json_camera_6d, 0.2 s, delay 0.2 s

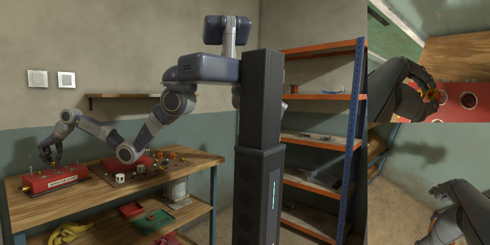R 531 93 1468, 0 99 13, -67 -10 74, 96, tips 15 -12 123, 21 106 124, 4 106 125, -13 107 122, -28 104 102. L -590 175 965, 0 99 13, 100 1 -9, 18, tips 15 -29 124, 24 -62 126, 6 -62 125, -10 -43 56, -22 -42 51. Base. Camera 398, 0 -99 -13
{"right": {"position": [0.531, 0.093, 1.468], "rotation": [-0.744, 0.085, -0.663, -0.669, -0.096, 0.737], "gripper": 0.096, "thumb": [0.015, -0.012, 0.123], "index": [0.021, 0.106, 0.124], "middle": [0.004, 0.106, 0.125], "ring": [-0.013, 0.107, 0.122], "little": [-0.028, 0.104, 0.102]}, "left": {"position": [-0.590, 0.175, 0.965], "rotation": [0.086, -0.131, 0.988, 0.996, 0.012, -0.086], "gripper": 0.018, "thumb": [0.015, -0.029, 0.124], "index": [0.024, -0.062, 0.126], "middle": [0.006, -0.062, 0.125], "ring": [-0.010, -0.043, 0.056], "little": [-0.022, -0.042, 0.051]}, "base": [0.000, 0.000, 0.000]}

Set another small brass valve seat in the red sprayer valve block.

{"right": {"position": [0.531, 0.094, 1.469], "rotation": [-0.744, 0.086, -0.663, -0.669, -0.097, 0.737], "gripper": 0.096, "thumb": [0.015, -0.012, 0.123], "index": [0.021, 0.106, 0.124], "middle": [0.004, 0.106, 0.125], "ring": [-0.013, 0.107, 0.122], "little": [-0.028, 0.104, 0.102]}, "left": {"position": [-0.592, 0.190, 0.967], "rotation": [0.087, -0.130, 0.988, 0.996, 0.013, -0.086], "gripper": 0.003, "thumb": [0.016, -0.042, 0.120], "index": [0.023, -0.055, 0.124], "middle": [0.006, -0.056, 0.123], "ring": [-0.010, -0.044, 0.055], "little": [-0.021, -0.042, 0.051]}, "base": [0.000, 0.000, 0.000]}
